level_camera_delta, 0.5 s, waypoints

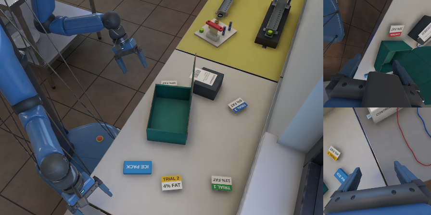R -213 931 284, 39 90 -20, -64 11 -76, 94. L -120 902 883, 38 86 -33, 90 -42 -8, 94. Base. Camera 1900, 0 81 59, 100 0 0

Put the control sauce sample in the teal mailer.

R500500500 L657584527486493551500 B500500500
